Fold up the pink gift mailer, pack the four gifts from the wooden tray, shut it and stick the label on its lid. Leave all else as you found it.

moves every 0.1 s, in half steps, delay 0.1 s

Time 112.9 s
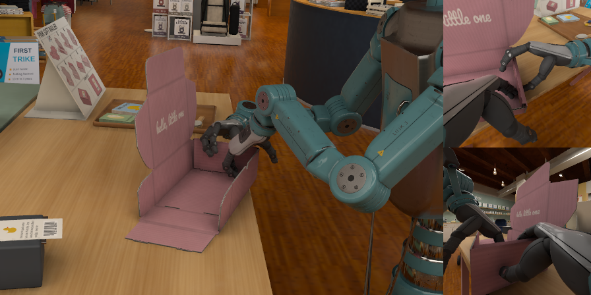C518 R510617607509555417421453460059t520513624i521586625m505588626e592604673 L528619601537580547592462493084t515503624i521404625m504404625e571598520

R499528496t494506500m498497500
Rt495505500
Rt496503500m497494500 Lm495488500
Rt497502500m497492500
Rt497501500m496492500
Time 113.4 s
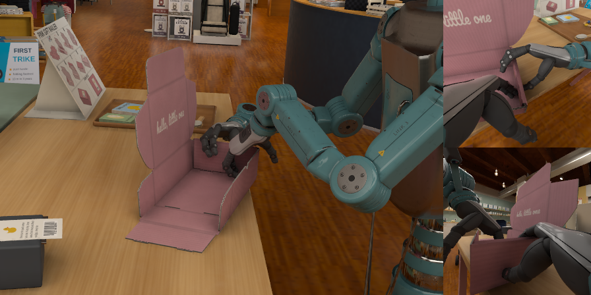C518 R510618607507556417422451460060t514513624i521586625m507591625e593605673 L528619601536581547592462493084t515503624i521404625m504403625e571598520

R499524496t498500500m496491501 Lm495489500
R501528498m496491501
R501534498t499500500m496491501
R502538499t500499500m495490501 Li505515502
R502540499 Lm495490500
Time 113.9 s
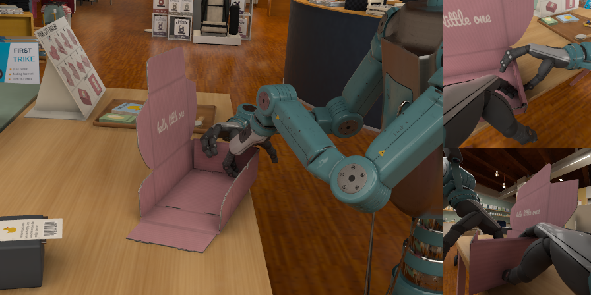C518 R510618607506556417423450461062t513511624i521586625m507589625e593605672 L528619601536581547592463493084t515503624i521405626m504402625e571598520

R502540499t501499500m495489501 Li505513501
Rt501499500m495488500
Rm495487500 Li506509501
Rt502501500m494486500 Li505506501
Rt503501500m494486500 Li505503500m496491500
